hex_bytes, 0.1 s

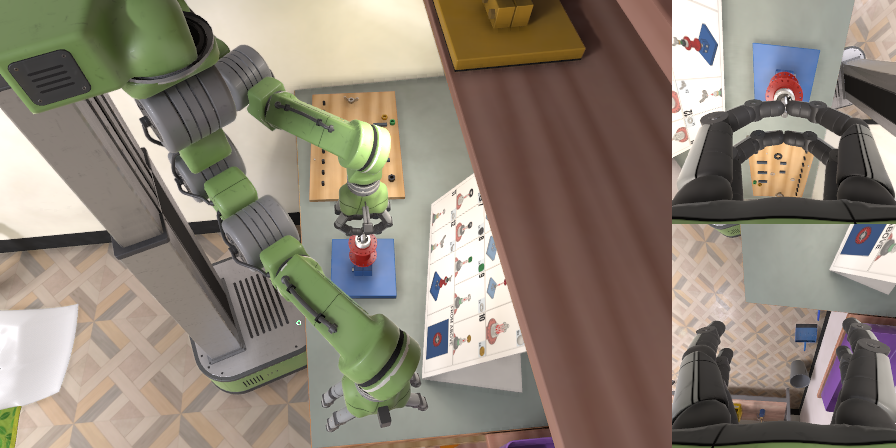R 21 800 165, 0 100 0, 98 0 20, 126, tips 18 -74 147, 18 74 147, -18 74 147, -18 -74 147. L 14 861 532, -1 100 1, -100 -1 -5, 0, tips 19 9 131, 18 -7 131, -18 -6 130, -18 7 130. Base. Camera 1062, -4 85 53, 100 5 0

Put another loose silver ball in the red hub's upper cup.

8047FF7FD8008008000008008008008008008008008008008008008007FB8037FE800800800FFF800800800800800800800800800800800800800800800
